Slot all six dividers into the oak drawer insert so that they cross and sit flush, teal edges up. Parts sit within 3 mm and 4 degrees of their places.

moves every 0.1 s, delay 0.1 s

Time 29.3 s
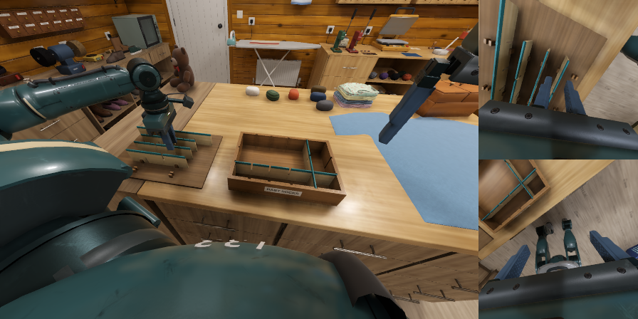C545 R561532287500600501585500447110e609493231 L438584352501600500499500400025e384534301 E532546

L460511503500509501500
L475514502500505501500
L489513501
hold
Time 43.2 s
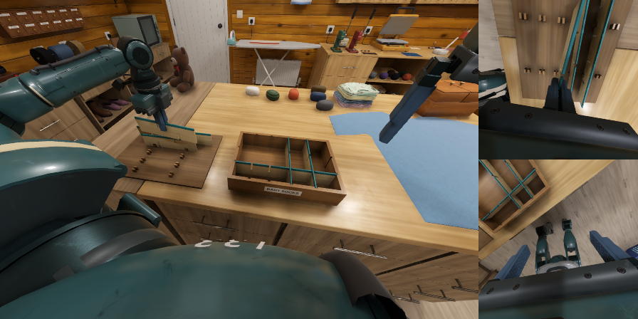C545 R561531287500600501585500447110e609493231 L436575363500600501532499595003e387534308 E532546

L541501495500519500500
L541501495500519499500
L540500494500520499500
Re500500501 L540500494500520499500e521497521
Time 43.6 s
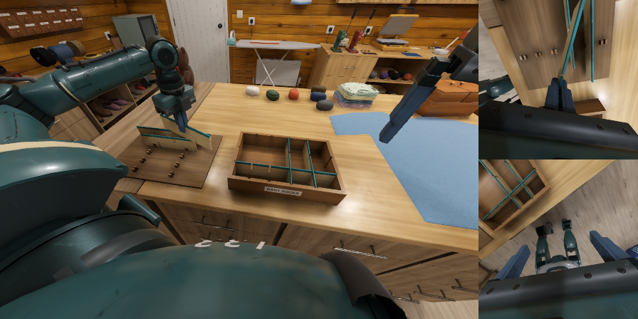C545 R561531287500600501585500447110e609493231 L453575361500600500556500583003e395535317 E532546

L540501494500519500500
L540500495500519500500
L540501494500519500500
L540500494500519499500
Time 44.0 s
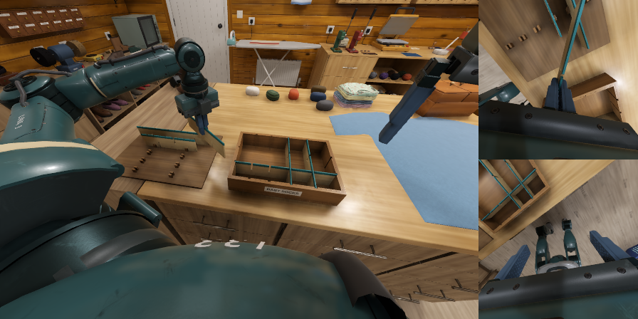C545 R561532287500600501585500447110e609493231 L470576358500600500577500563003e404534326 E532546

L540500494500519499500
L540500495500519500500
L540501495500519500500
L540501495500519500500e534497514
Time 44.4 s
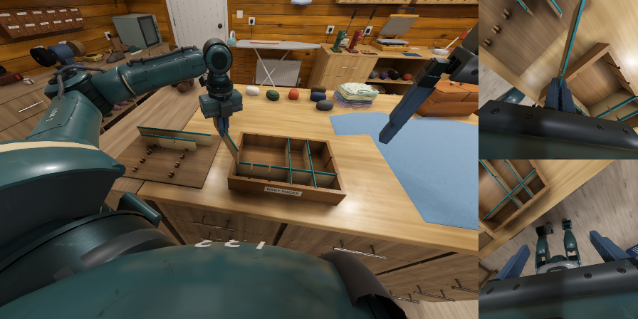C545 R561532287500600501585500447110e609493231 L486576356501600500592499540003e417535334 E532546

L540500494500520499500
L539500494500520500500
L540501494500519500500
L540503494500518500500
